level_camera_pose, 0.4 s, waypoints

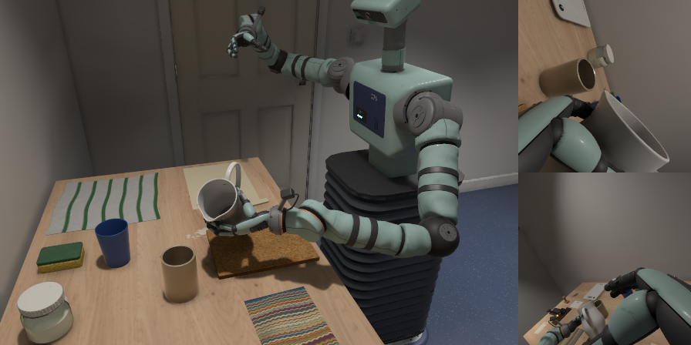R -26 196 1182, 48 32 -82, -86 0 -51, 81, tips 13 -10 103, 18 89 104, 3 90 105. L -83 463 754, -72 -29 63, 66 -55 51, 81, tips 12 9 104, 18 -86 105, 3 -88 105. Camera 624, 0 45 89, 100 0 0
R493549546548532418414500449081t500500500i500500500m500500500 L479616439428471563566445551081t500500500i500500500m500500500

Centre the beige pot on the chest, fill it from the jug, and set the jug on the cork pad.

R493549546548532418414500450081 L489616444435483574575468559069t503456501i499530502m500522499
